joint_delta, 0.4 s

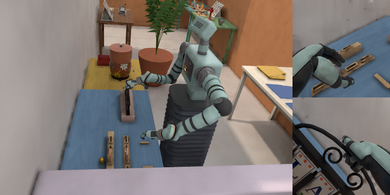R joints 9 14 -25 114 4 -65 46, 487 -121 157, 48 3 -88, 87 13 48, 0, tips 45 84 66, 19 39 48, 4 38 46. L joints 20 98 -60 107 6 15 99, 378 397 162, 7 -48 -87, -99 10 -13, 38, tips 13 -14 105, 18 -65 106, 3 -64 106. Torso joints 365. Base. Camera 595 1384 1113, -15 -82 -55, -99 12 9

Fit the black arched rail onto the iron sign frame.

R497499498496494507501500t501499500i500502499m500503499 L499500501500501500499501t500501500 B500500500
